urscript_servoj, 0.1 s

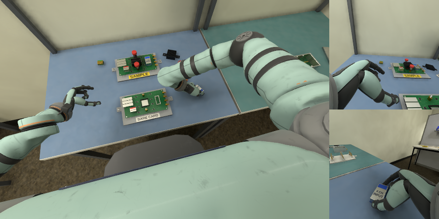R joints 70 32 -104 82 125 -133 -73, 390 -272 17, 33 -59 -74, -88 -48 0, 28, tips 13 11 104, 13 65 105, 5 38 53. L joints 6 63 -34 130 23 -42 119, 400 183 131, 23 -73 -65, -95 -31 0, 42, tips 13 -2 104, 13 -77 105, 5 -36 62. Torso joints 304. Base. Head -14 63. Camera 86 -14 609, 37 -11 -92, -24 -97 2
servoj([1.2152, 0.5530, -1.8133, 1.4274, 2.1738, -2.3263, -1.2666]) # right
rq_move(165) # right
set_thumb([0.013, 0.011, 0.104]) # right
set_index([0.013, 0.065, 0.105]) # right
set_middle([0.005, 0.038, 0.053]) # right
servoj([0.1131, 1.0955, -0.5917, 2.2712, 0.4074, -0.7365, 2.0747]) # left
rq_move(122) # left
set_thumb([0.013, -0.002, 0.104]) # left
set_index([0.013, -0.077, 0.105]) # left
set_middle([0.005, -0.036, 0.062]) # left
set_torso([0.304])
set_base([0.000, 0.000, 0.0000])
set_head([-0.2409, 1.1077])

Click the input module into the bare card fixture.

servoj([1.2434, 0.5669, -1.8257, 1.4722, 2.1962, -2.3356, -1.2495]) # right
rq_move(214) # right
set_thumb([0.014, 0.031, 0.101]) # right
set_index([0.015, 0.045, 0.101]) # right
set_middle([0.005, 0.038, 0.052]) # right
set_thumb([0.013, -0.001, 0.104]) # left
